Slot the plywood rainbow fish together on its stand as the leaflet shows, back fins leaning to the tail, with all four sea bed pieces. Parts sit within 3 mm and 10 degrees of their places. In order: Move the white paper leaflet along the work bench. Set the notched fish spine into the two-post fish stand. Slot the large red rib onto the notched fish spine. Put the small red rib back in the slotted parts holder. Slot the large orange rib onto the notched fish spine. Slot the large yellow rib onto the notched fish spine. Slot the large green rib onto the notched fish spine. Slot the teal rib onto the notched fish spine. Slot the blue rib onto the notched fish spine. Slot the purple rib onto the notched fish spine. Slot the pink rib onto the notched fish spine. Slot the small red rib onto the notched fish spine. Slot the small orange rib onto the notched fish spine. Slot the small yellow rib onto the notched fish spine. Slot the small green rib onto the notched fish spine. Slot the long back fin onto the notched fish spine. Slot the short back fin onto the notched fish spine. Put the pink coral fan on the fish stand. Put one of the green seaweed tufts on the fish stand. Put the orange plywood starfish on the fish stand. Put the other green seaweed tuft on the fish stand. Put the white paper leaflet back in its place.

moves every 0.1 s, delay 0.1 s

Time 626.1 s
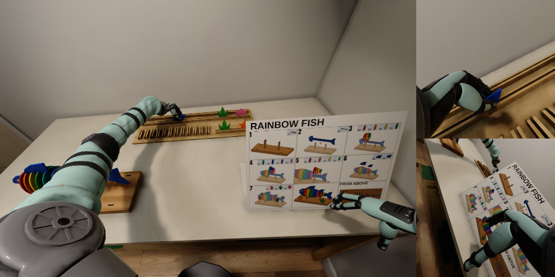C546 R575604279500600500450500587081t513489603i518588605m503589606e606602203 L451627418542591507504506400012t513473605i518449606m503449605e418577321 E530537

hold
hold
hold
R501499499
Lt500494500i500506500m500505500
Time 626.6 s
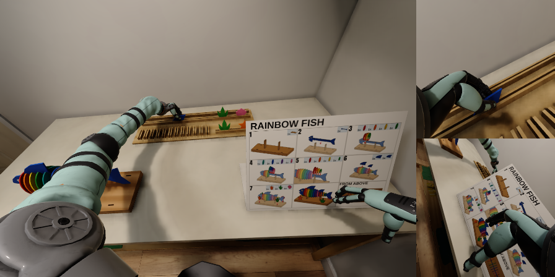C546 R576601280500600500450500586081t513489603i518588605m503589606e607599205 L451627418542591507504506400012t513473605i518449606m503449605e418577321 E530537

hold
Lt500493500i500506500m500505500
Lt500494500i500506500m500506500
Lt500497499i500502499m500501499
Lt500494498i499504498m500501499
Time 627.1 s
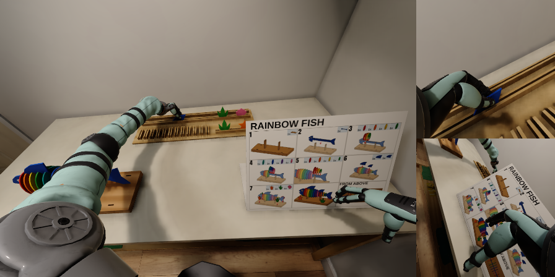C546 R576601280500600500450500586081t513489603i518588605m503589606e607599205 L451627418542591507504506400001t513468606i518454606m503454606e418577321 E530537

hold
hold
L500496499
L500494498
L500489498
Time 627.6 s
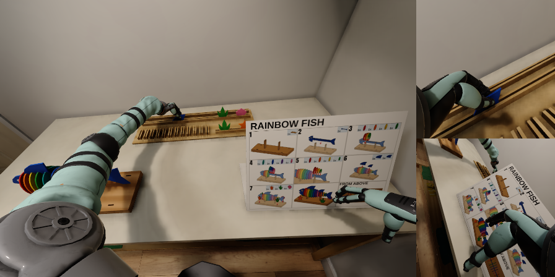C546 R576602280500600500450500586081t513489603i518588605m503589606e607599205 L451627418542591507504506400001t512467605i518454606m503454605e418577321 E530537

L500483498
L501476498500502500500
L500468499500505500500
L500462499500508500500
L500457499500510500500
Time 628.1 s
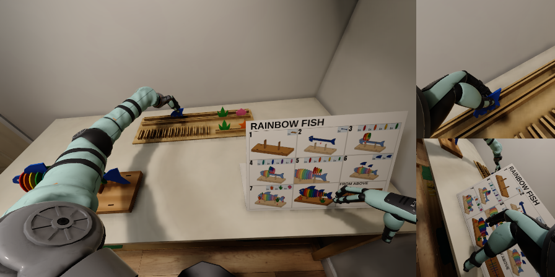C546 R576601280500600500450500586081t513489603i518588605m503589606e607599205 L451615418542591505498506400001t512467605i518454606m503453605e415572321 E530537

L501461499500509500500
L501470499500506500500
L501481498
L500491498500501500500
hold
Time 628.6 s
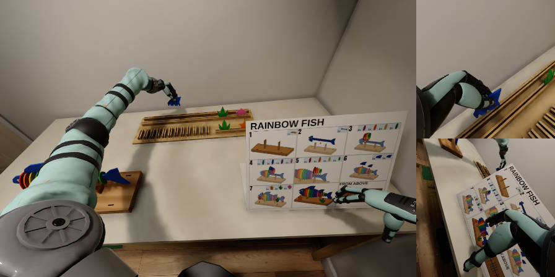C546 R576602280500600500450500586081t513489603i518588605m503589606e607599205 L451600418542591500487506401001t512467605i518454606m503453605e415565323 E530537

hold
hold
B499500503
B496499513
B491497527
B487496541
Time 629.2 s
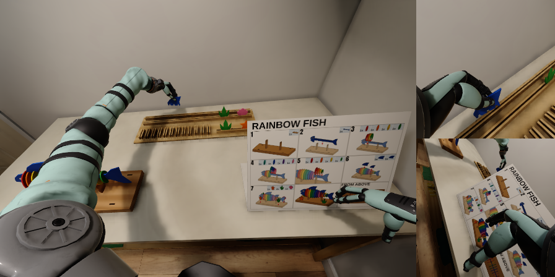C546 R576602280500600499450500586081t513489603i518588605m503589606e607599204 L451600418542591500487506401001t512467605i518454606m503453605e415565322 E530537

B484495553
B481494562
B479493568
B478492571
B477492571
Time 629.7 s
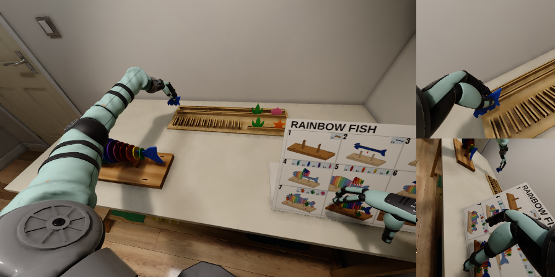C546 R576601280500600500450500586081t513489603i518588605m503589606e608599205 L451600418542591500487506401001t512467605i518454606m503453605e415565323 E530537

B478493569
B481494563
B483494554
B486496544
B491497531
